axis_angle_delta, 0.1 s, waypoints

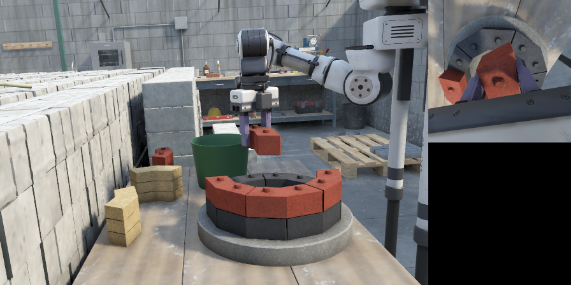R 534 226 188, 1 0 -100, -73 -68 0, 50. Base. Camera 455 1151 389, 19 -96 -22, -98 -18 -5

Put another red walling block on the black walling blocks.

position: -8.9 -1.7 -1.8; rotation: 0.01 0.06 1.00 13.6; gripper: 3.7
base: 0.0 0.0 0.0
